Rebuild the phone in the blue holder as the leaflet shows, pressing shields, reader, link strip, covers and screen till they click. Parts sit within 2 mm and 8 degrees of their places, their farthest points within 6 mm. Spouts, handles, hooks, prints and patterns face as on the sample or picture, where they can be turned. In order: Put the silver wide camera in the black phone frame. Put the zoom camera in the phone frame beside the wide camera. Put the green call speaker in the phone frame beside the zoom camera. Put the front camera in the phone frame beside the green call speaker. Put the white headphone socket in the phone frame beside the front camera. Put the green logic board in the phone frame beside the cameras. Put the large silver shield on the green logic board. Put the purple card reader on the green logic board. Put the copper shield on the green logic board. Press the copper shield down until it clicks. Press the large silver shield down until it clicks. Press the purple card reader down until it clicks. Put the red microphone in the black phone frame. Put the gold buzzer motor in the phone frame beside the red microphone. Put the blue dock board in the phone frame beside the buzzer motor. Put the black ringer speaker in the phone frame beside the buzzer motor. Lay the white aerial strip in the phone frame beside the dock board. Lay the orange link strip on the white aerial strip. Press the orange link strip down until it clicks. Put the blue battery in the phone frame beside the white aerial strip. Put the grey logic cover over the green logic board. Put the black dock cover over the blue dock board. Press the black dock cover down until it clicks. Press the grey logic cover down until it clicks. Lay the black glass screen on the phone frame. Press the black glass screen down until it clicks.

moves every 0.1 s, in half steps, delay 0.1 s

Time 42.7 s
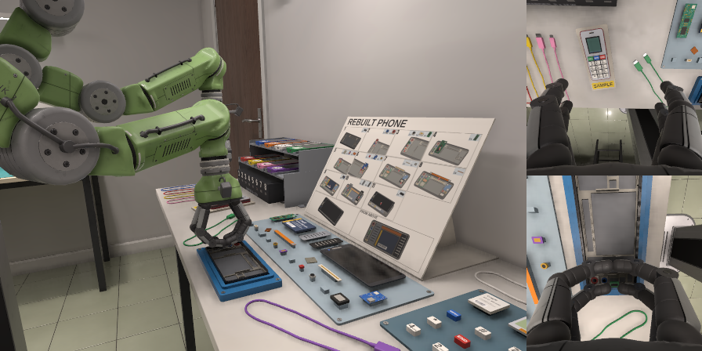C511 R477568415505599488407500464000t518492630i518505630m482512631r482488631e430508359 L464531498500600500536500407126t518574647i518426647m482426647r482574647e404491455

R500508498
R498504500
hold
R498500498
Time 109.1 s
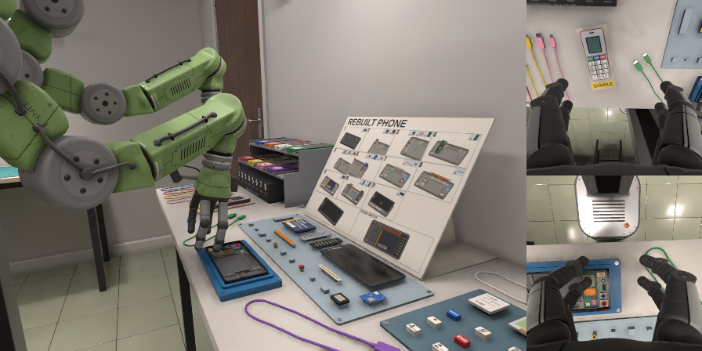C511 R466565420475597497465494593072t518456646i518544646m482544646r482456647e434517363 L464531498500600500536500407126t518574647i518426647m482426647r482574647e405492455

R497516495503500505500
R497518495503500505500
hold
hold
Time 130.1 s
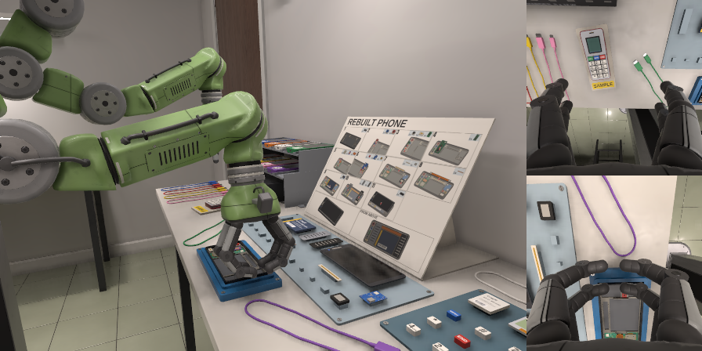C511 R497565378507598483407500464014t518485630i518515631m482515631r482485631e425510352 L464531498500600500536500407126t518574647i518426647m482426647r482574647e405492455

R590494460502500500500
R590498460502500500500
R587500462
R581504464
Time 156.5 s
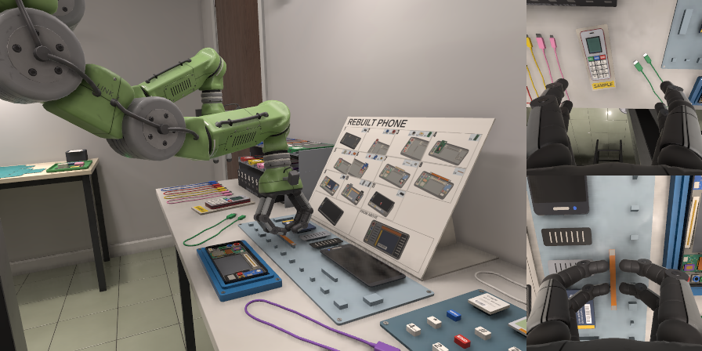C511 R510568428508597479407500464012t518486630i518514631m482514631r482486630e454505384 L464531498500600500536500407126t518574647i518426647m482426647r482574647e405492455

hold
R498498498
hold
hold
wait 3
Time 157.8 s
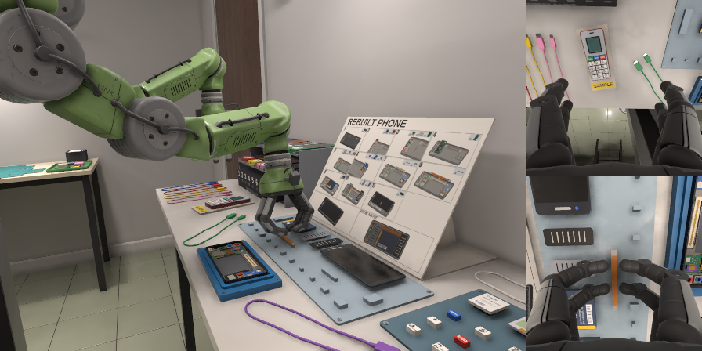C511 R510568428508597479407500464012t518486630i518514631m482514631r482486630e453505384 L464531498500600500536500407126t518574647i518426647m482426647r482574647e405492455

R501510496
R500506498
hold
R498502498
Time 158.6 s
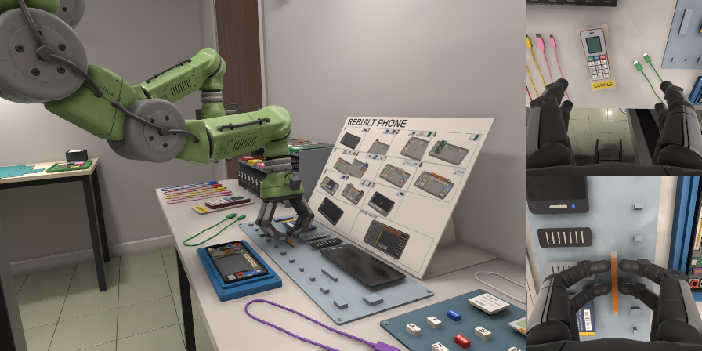C511 R510571428508597479407500464005t518490630i518511631m482511630r482488630e453505384 L464531498500600500536500407126t518574647i518426647m482426647r482574647e405492455

Rt500503500i500495500m500495500r500505500
Rt500503500i500495500m500500499r500500501
Rt500501500i500498500m500499499r500501499
Rt500500498i500497497m500495497r500504497
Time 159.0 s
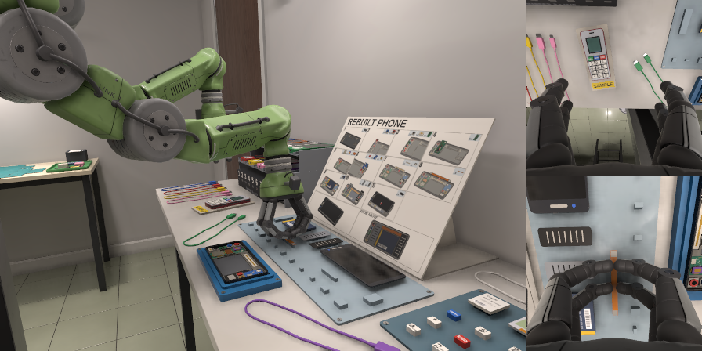C511 R510571428508597479407500464000t518493631i518507631m482510632r482490631e453505384 L464531498500600500536500407126t518574647i518426647m482426647r482574647e405492455

Rt500500498i500498497m500496498
Ri500498498r500504498
hold
R498496498
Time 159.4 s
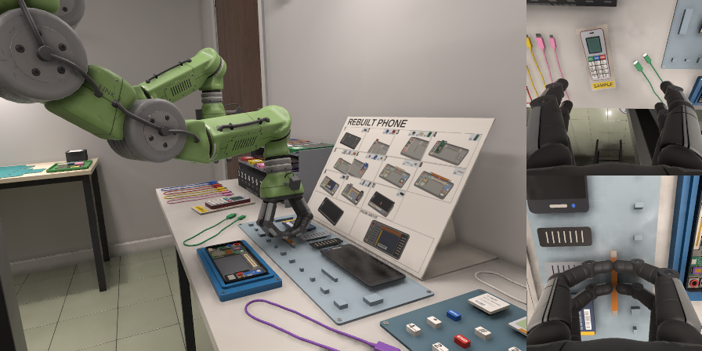C511 R510571428508597479407500464000t518493629i518506629m482510631r482490631e453505384 L464531498500600500536500407126t518574647i518426647m482426647r482574647e405492455

R498490498
R497484495
R489482480
R478484462
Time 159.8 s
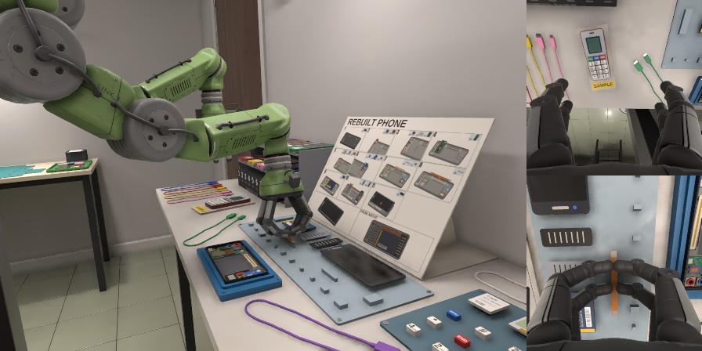C511 R510569427508597479407500464000t518493629i518506630m482510631r482490631e452506382 L464531498500600500536500407126t518574647i518426647m482426647r482574647e405492455

R461484439
R450486421
R451490417
R454492424
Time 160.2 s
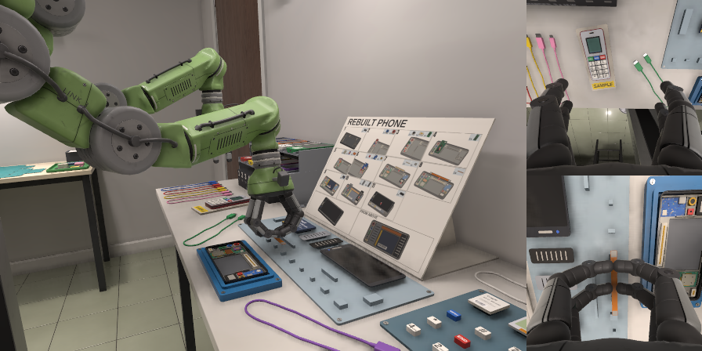C511 R503566416509598480407501463000t518493629i518506630m482510631r482490631e444508372 L464531498500600500536500407126t518574647i518426647m482426647r482574647e405492455

R460496437
R468500448
R478504462
R484508473
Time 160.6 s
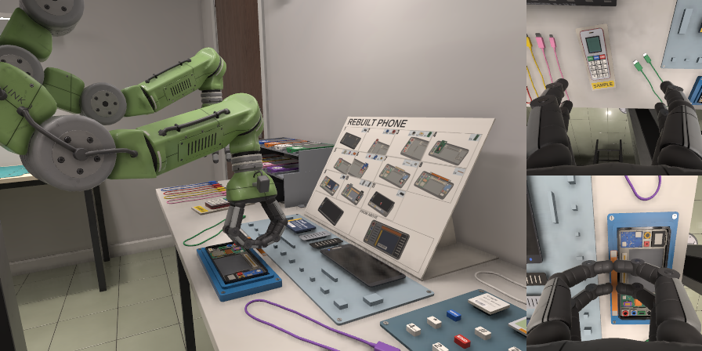C511 R493565401508598480407501464000t518493629i518506630m482510631r482490631e432510359 L464531498500600500536500407126t518574647i518426647m482426647r482574647e405492455

R490510484
R495512493
R498510498
R500508500
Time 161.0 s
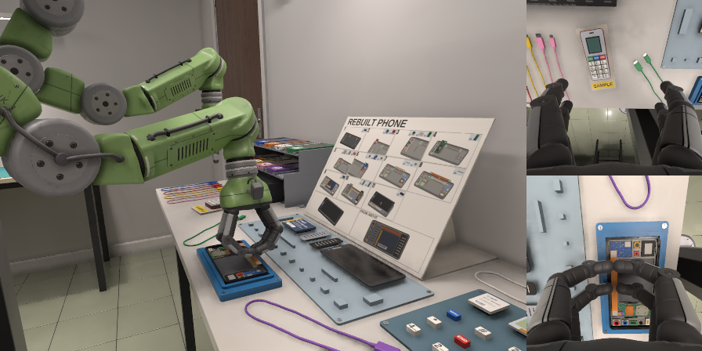C511 R492567398508597479407500464000t518493629i518506630m482510631r482490631e431511358 L464531498500600500536500407126t518574647i518426647m482426647r482574647e405492455

hold
R498502500
hold
hold
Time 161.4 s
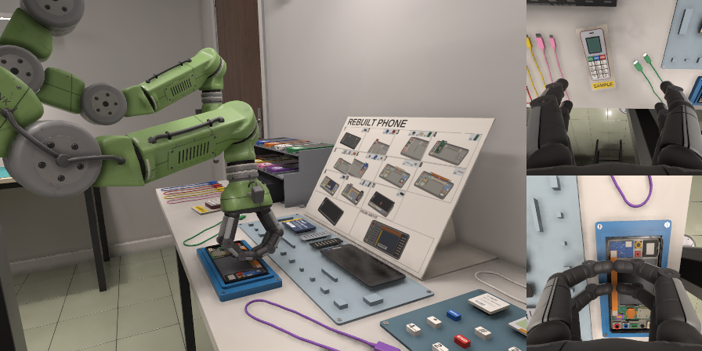C511 R492568398508597479407500464000t518493629i518506630m482510631r482490631e431511358 L464531498500600500536500407126t518574647i518426647m482426647r482574647e405492455

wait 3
Ri500499499
Rt500498501i500502500m500499499r500501499
Rt500495501i500506501m500502500r500498499
Rt500495501i500506501m500503500r500497500
Ri500505501m500504500r500497500
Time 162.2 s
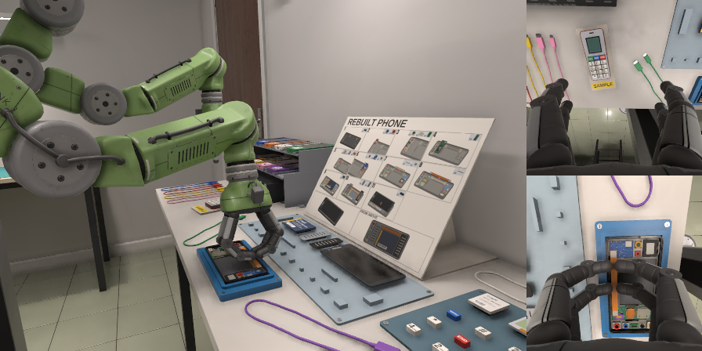C511 R492568398508597479407500464006t518489630i518510630m482511631r482489630e431511358 L464531498500600500536500407126t518574647i518426647m482426647r482574647e405492455

Rm500502500
hold
hold
R498488498
R498480498502502500500t500497500i500502500m500502500r500498500
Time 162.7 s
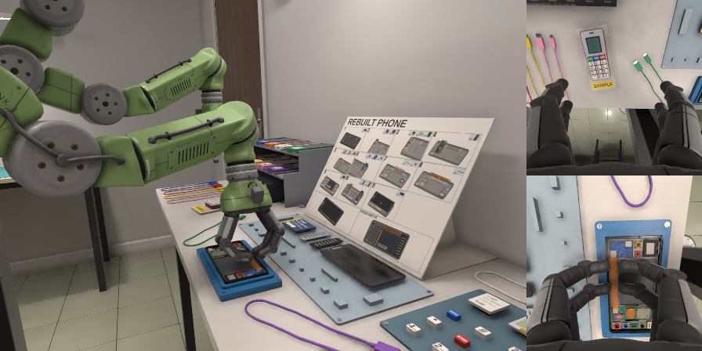C511 R492568398508597479407500464009t518487631i518513631m482513631r482487631e431511358 L464531498500600500536500407126t518574647i518426647m482426647r482574647e405492455

R498484500502512500500t500492500i500508500m500508500r500492500
R496492499500524500500t500487500i500513500m500513500r500487500
R496494501500532500500t500484501i500517500m500517500r500483500
R496494501500534500500t500484505i500519507m500519507r500482507
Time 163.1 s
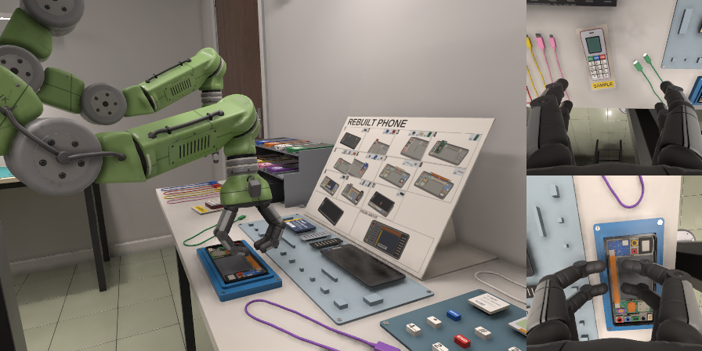C511 R492565398506598479404500472023t518480631i518519631m482519631r482481631e432511358 L464531498500600500536500407126t518574647i518426647m482426647r482574647e405492455

R496494501500536500500t500485512i500519515m500519515r500481515
R494494501500536500500t500484514i500517514m500517514r500483514
R494494501500536500500i500511509m500511509r500489509
R494494501500536500500
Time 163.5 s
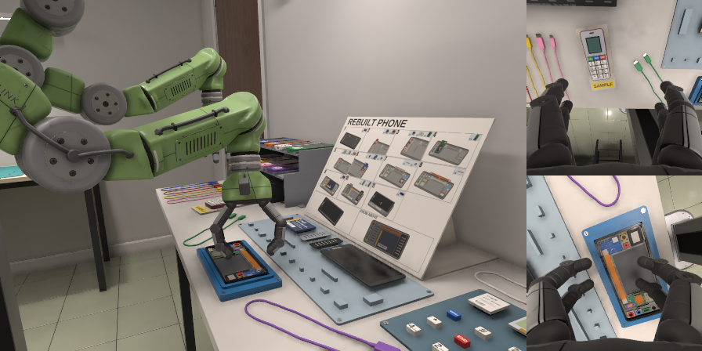C511 R490564399500598478400500503071t518457644i518544645m482545645r482455645e434510361 L464531498500600500536500407126t518574647i518426647m482426647r482574647e405492455

R494494501500536500500
R494494501500536500500
R494496501502534500500t500499500
R494496501502534500500
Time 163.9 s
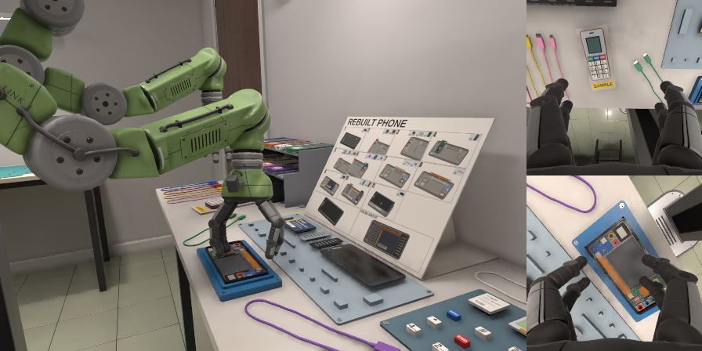C511 R489563399494598479405500530078t518454646i518548647m482548647r482453647e435510361 L464531498500600500536500407126t518574647i518426647m482426647r482574647e405492455

R496496501500536500500
R494496501500536500500
R494498501500536500500
R494498501500536500500
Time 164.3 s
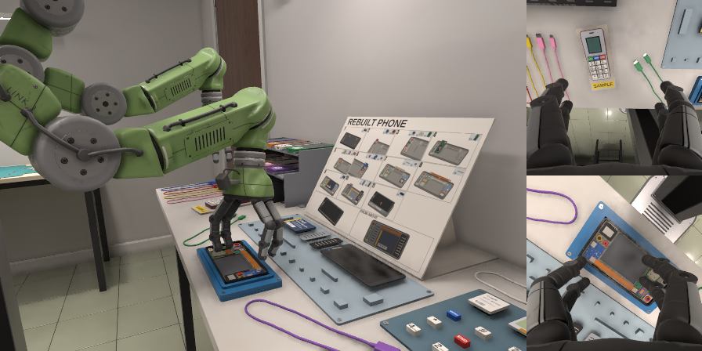C511 R488562400489598482416500554078t518453647i518547647m482548647r482453647e436511362 L464531498500600500536500407126t518574647i518426647m482426647r482574647e405492455

R494498501502536500500
R494498501502536500500
R494500501500536500500
R494500501500536500500
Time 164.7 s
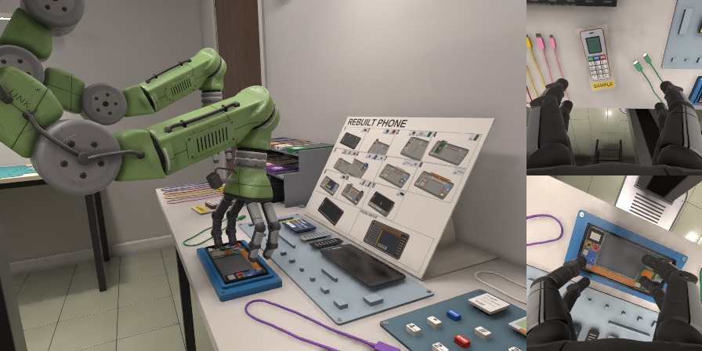C511 R487562400484598487434500576078t518453647i518547647m482548647r482453647e437512361 L464531498500600500536500407126t518574647i518426647m482426647r482574647e405492455

R494500499500534500500
R494500499500534500500
R496500499500530500500
R498502500500522500500
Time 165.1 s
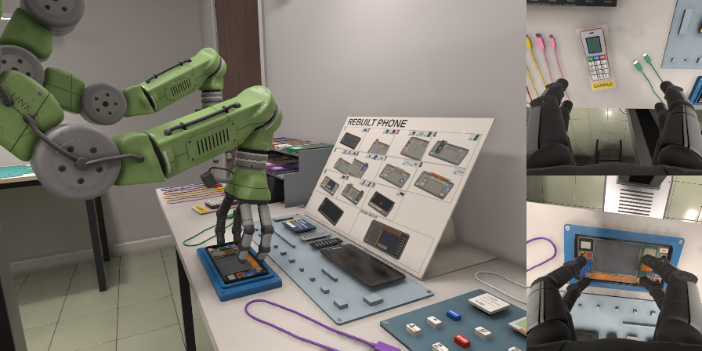C511 R486563401481598491456500590078t518453647i518547647m482548647r482453647e436513361 L464531498500600500536500407126t518574647i518426647m482426647r482574647e405492455

R498510500500512500500
R498514500
R498514498
R498516498
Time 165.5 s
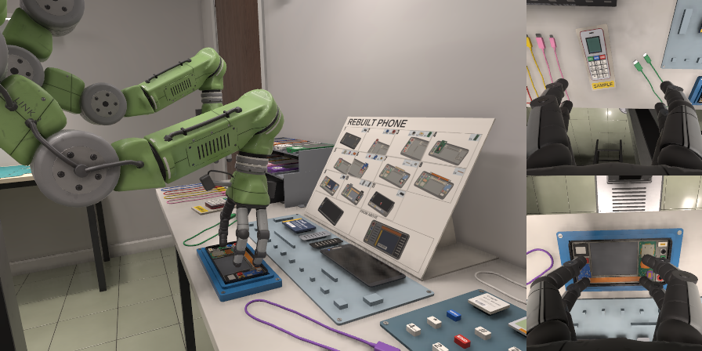C511 R486564401481598492464500593078t518453647i518547647m482548647r482453647e436515361 L464531498500600500536500407126t518574647i518426647m482426647r482574647e405492455

R498512498500500500500
R496516497500500502500
R498518498499500504500
R497520495
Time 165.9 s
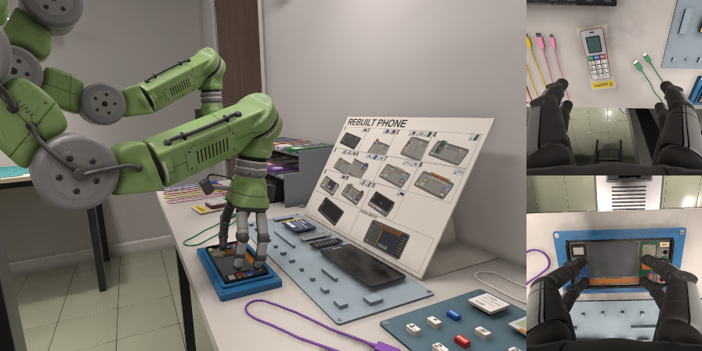C511 R486566401481598493464500593078t518453647i518547647m482547646r482451646e437516361 L464531498500600500536500407126t518574647i518426647m482426647r482574647e405492455

Rr500502501
hold
R499520496
Rr500503502
Rm500501502
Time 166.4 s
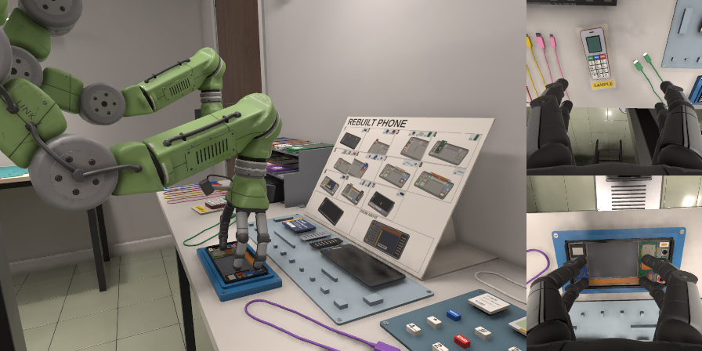C511 R486566401482598493464500593079t518453647i518547647m482547646r482451646e436516361 L464531498500600500536500407126t518574647i518426647m482426647r482574647e405493455

Rr500504502
R499508496r500504502
R499486496500500502500m500502502
R504478503500492500500
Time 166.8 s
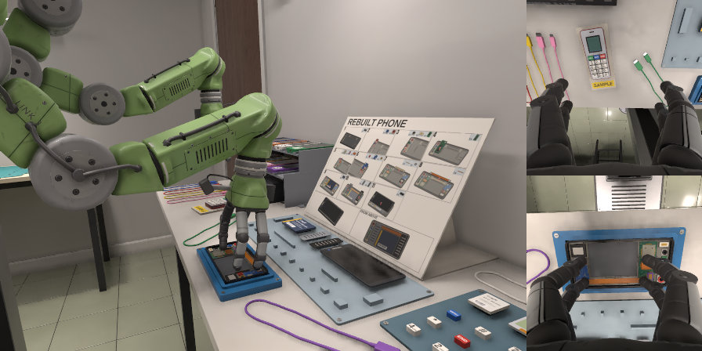C511 R486566401481598493464500593079t518453647i518547647m482547647r482452647e436516361 L464531498500600500536500407126t518574647i518426647m482426647r482574647e405493455

R508480513500480498500m500502500r500501500
R513488522500470498500t500506497i500494497m500495498r500504496
R519492533503466496500t500510491i500489489m500491493r500509488
R524494540503464496500t500511488i500488488m500490491r500510487
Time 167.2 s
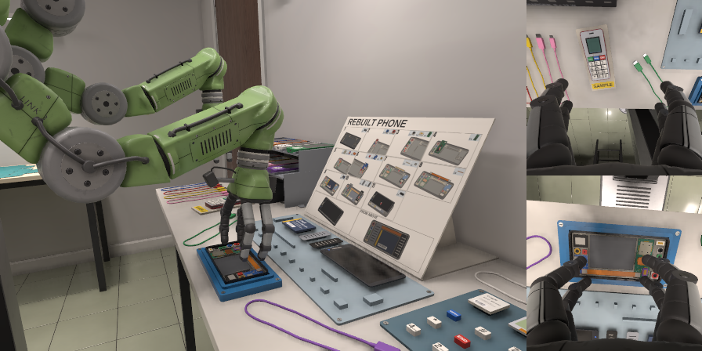C511 R488562405484598490449500586072t518456645i518544645m482546647r482457646e440513364 L464531498500600500536500407126t518574647i518426647m482426647r482574647e405492455

R527496543503464496500t500505493i500495493r500504493
R529498543505464495500t500502496i500498496m500496493r500502496
R527498543505464495500m500497494
R527498543505464497500t500501499
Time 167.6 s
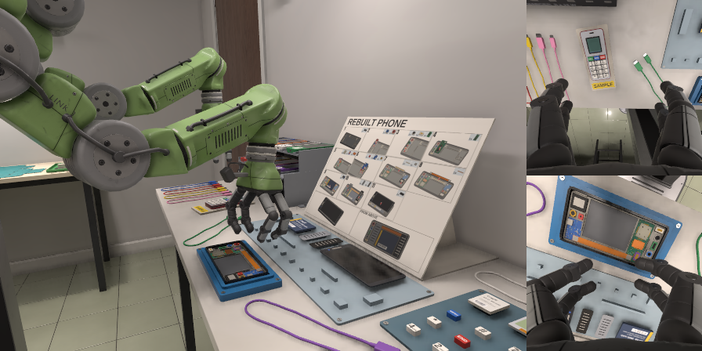C511 R495562414490599489427500569054t518465636i518535635m482536637r482465635e446512371 L465531498500600500536500407126t518574647i518426647m482426647r482574647e405492455

R527498543505464497500m500499500
R527500543505466497500t500500504i500496499m500496500r500504499
R527502543507466497500t500499502i500500499m500499500r500499500
R527502543507464497500t500500499i500501500m500500499r500499500
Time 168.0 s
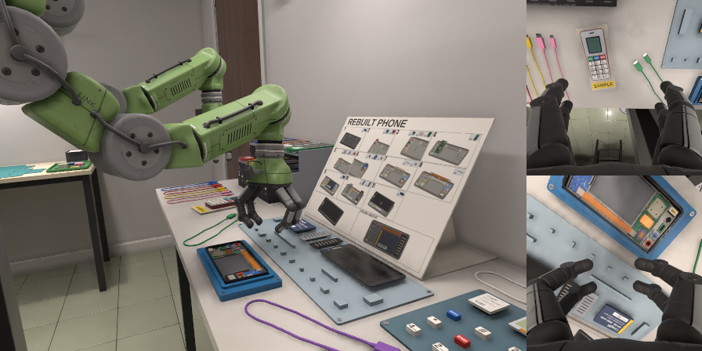C511 R501562424494599489412500547052t518465637i518533634m482533635r482467634e451510378 L464531498500600500536500407126t518574647i518426647m482426647r482574647e405492455

R528504541507464497500t500501496i500502500
R530506541507464497500t500501497
R528506541507464497500
R528506541507464497500
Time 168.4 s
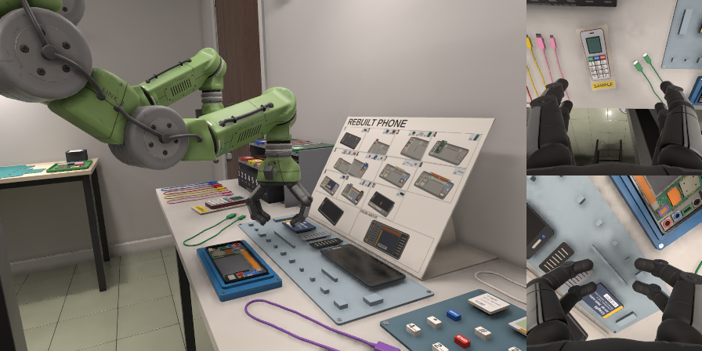C511 R508563434498600492402500521053t518465634i518534634m482534634r482466634e456507385 L464531498500600500536500407126t518574647i518426647m482426647r482574647e405492455

R527508543506466499500
R526510541506466499500
R524510536506464499500
R521510530506464499500
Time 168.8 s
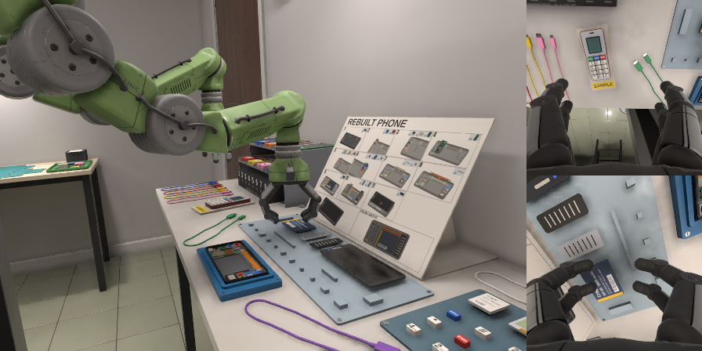C511 R514565443500600495400500497053t518466634i518535634m482534634r482466634e461503390 L464531498500600500536500407126t518574647i518426647m482426647r482574647e405492455

R517508523506464499500
R512510516504468501500
R509510510504474501500
R505504505504484499500
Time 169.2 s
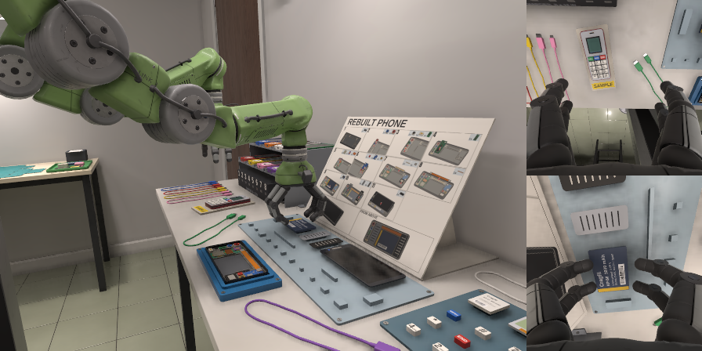C511 R518568449500600499405499468053t518466634i518535634m482534634r482466634e465499394 L464531498500600500536500407126t518574647i518426647m482426647r482574647e405492455

hold
hold
Re505480505
Re505480505
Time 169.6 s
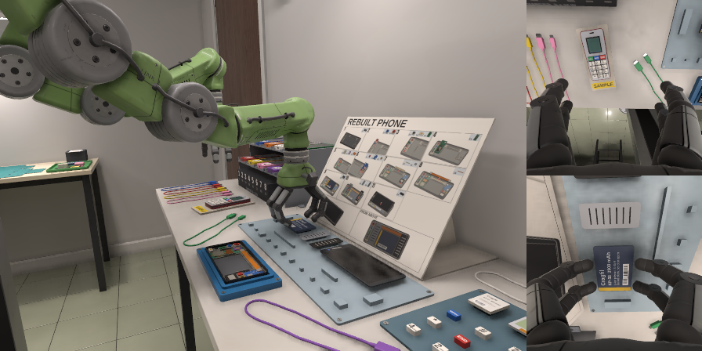C511 R519569450500600500407500464053t518466634i518535634m482534634r482466634e465499394 L464531498500600500536500407126t518574647i518426647m482426647r482574647e405492455

R498500498
Re505484505
Re504488503
hold
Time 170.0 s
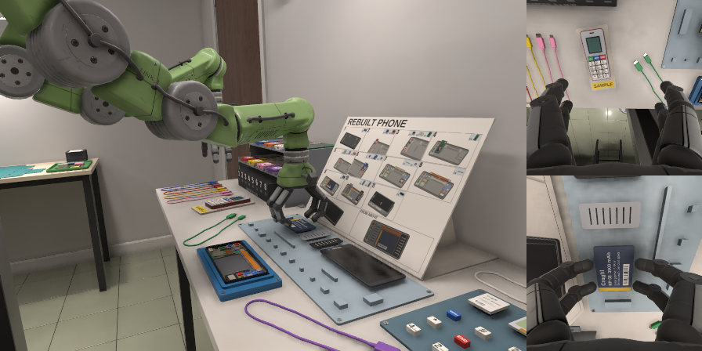C511 R519569450500600500407500464053t518466634i518535634m482534634r482466634e465498394 L464531498500600500536500407126t518574647i518426647m482426647r482574647e405492455

hold
Re502516500
R498504498
R498508498
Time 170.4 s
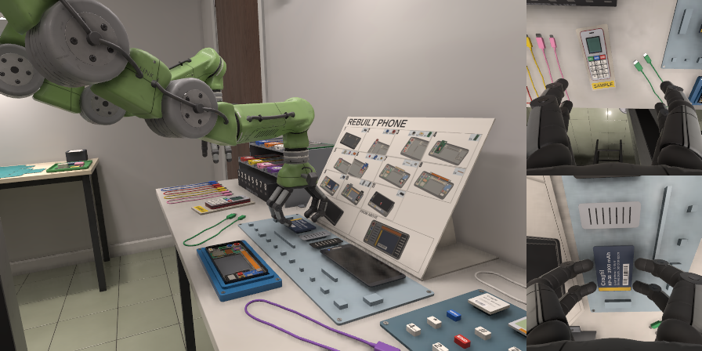C511 R519569450500600500407501464053t518466634i518535634m482534634r482466634e465500394 L464532498500600500536500407126t518574647i518426647m482426647r482574647e405493455

R500506500
R498508498
hold
R498500498
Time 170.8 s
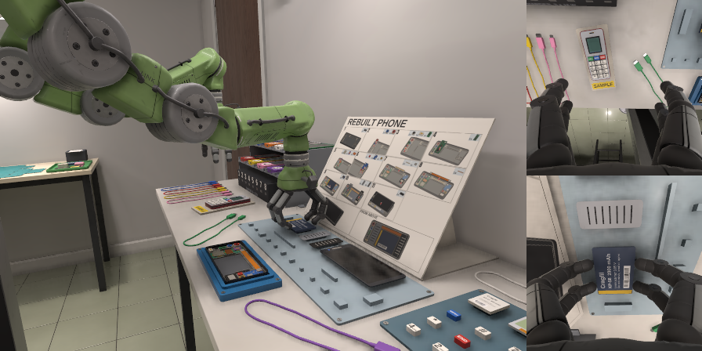C511 R519571450500600500407500464053t518466634i518535634m482534634r482466634e465500394 L464531498500600500536500407126t518574647i518426647m482426647r482574647e405493455

R498500498t500502498i500497497m500497497r500503497
Rt500502500i500498500m500498500r500502500
Rt500504499i500494499m500495499r500505499
Rm500495500r500505500
Rt500503499i500494499m500494499r500506499
Ri500495498m500495498r500505498
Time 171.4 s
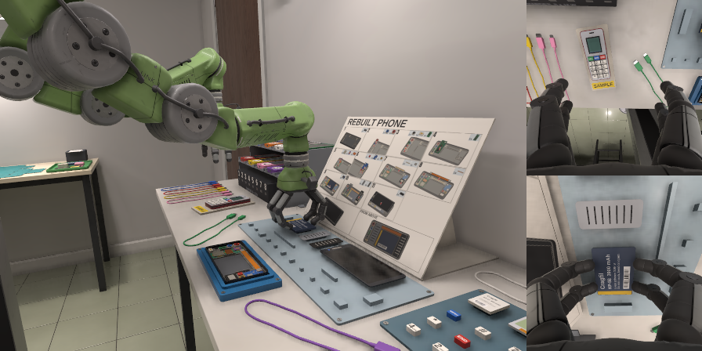C511 R519571450500600500407501464048t518468633i518532633m482532633r482468633e465500394 L464531498500600500536500407126t518574647i518426647m482426647r482574647e405493455

Rt500504499i500495498m500495498r500506498
Ri500494498m500494498
Rt500505499i500493498m500493498r500508498
R498500498t500505498i500492497m500492497r500508497
R498492498
R497484495
R489480482
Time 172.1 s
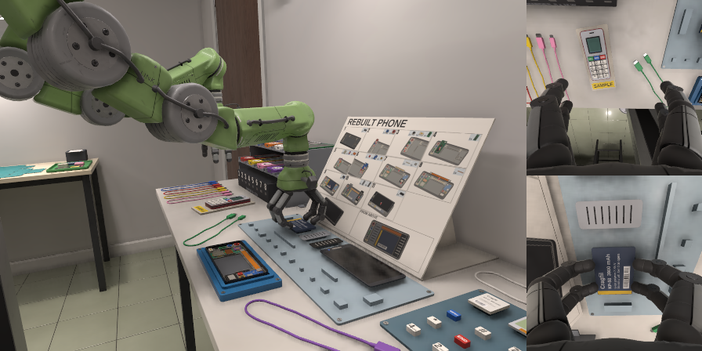C511 R519570450500600500407500464048t518468633i518531632m482531632r482469633e465500394 L464531498500600500536500407126t518574647i518426647m482426647r482574647e405493455

R475484466
R462486447
R452486433
R445488424
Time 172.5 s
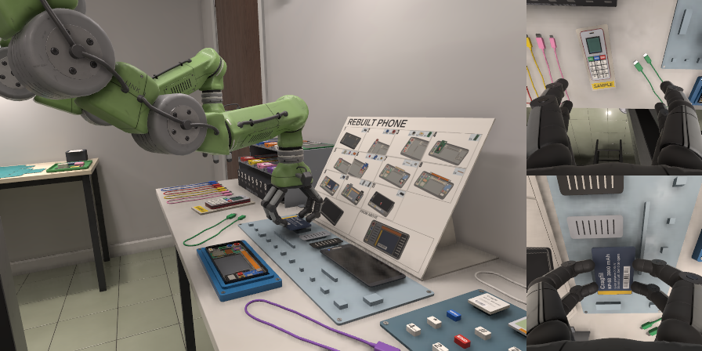C511 R514567443501600501407501464048t518468633i518531632m482531632r482468633e459505387 L464531498500600500536500407126t518574647i518426647m482426647r482574647e405493455

R444490422
R444492422
R442494420
R442496420
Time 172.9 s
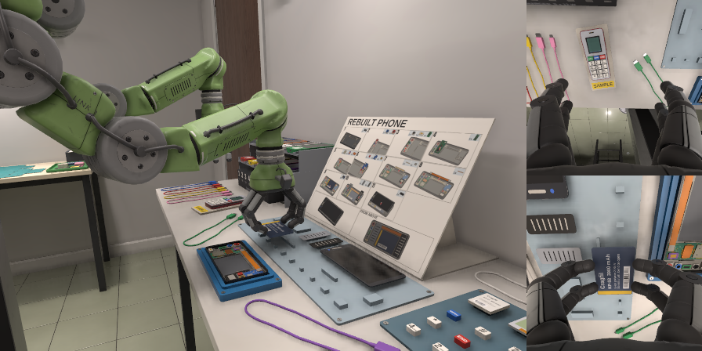C511 R502565427501600501407501464048t518468633i518531632m482531632r482469633e446512373 L464531498500600500536500407126t518574647i518426647m482426647r482574647e405493455

R444498422
R449500429
R454504436
R460506447
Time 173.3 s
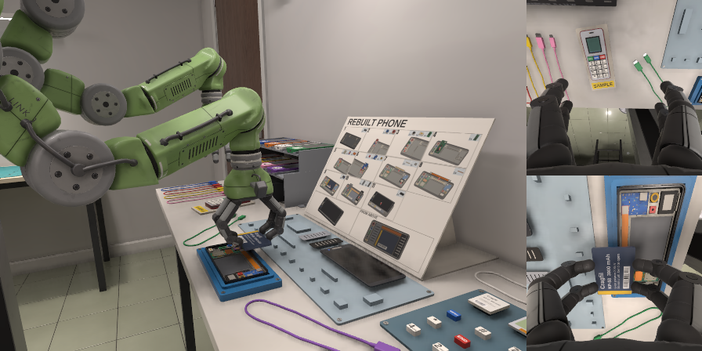C511 R489564409501600501407501464048t518468633i518531632m482531632r482468633e430515356 L464531498500600500536500407126t518574647i518426647m482426647r482574647e405493455

R469506456
R477506468
R483508477
R490512488
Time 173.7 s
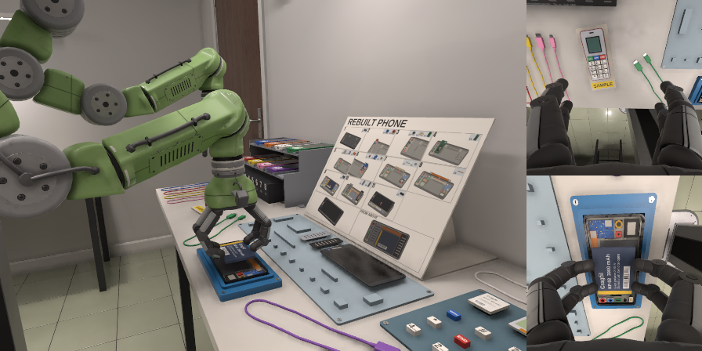C511 R483566400501600501407501464048t518468633i518531632m482531632r482468633e423515351 L464531498500600500536500407126t518574647i518426647m482426647r482574647e405493455

R497512495
R498510500
R498508500
hold
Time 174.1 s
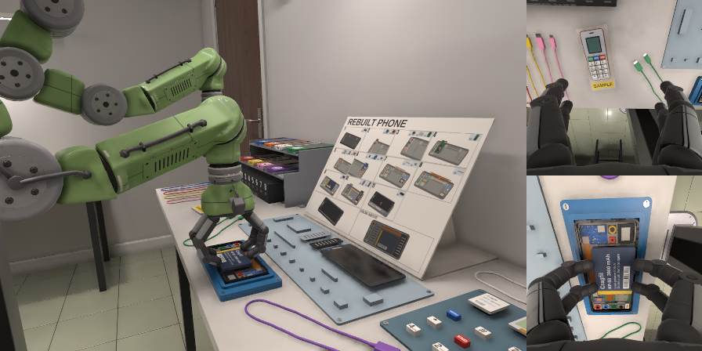C511 R482568399500600500407500464048t518468633i518531632m482531632r482468633e423516350 L464531498500600500536500407126t518574647i518426647m482426647r482574647e405493455

hold
hold
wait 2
R500500500
hold
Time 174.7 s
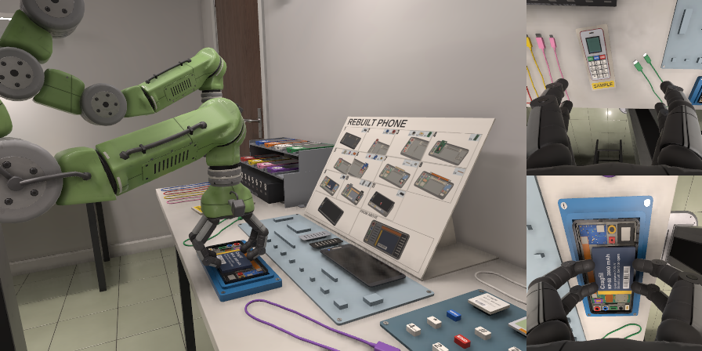C511 R482569399500600500407500464048t518468633i518531632m482531632r482469633e423516350 L464531498500600500536500407126t518574647i518426647m482426647r482574647e405493455

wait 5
Rt500503499i500496499m500496499r500504499
Rt500499500i500499500m500499500r500501500
Rt500499501i500501501m500501501r500499501
hold
hold
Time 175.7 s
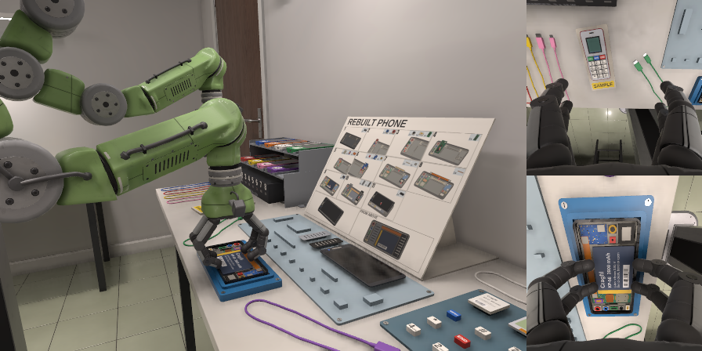C511 R482569399500600500407500464049t518467634i518532633m482532633r482468633e423516350 L464531498500600500536500407126t518574647i518426647m482426647r482574647e405493455

Rt500499500i500501500m500501500r500499500
Ri500502500m500502500r500499500
R498500498r500498500
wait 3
R498488500
R500480500500502500500
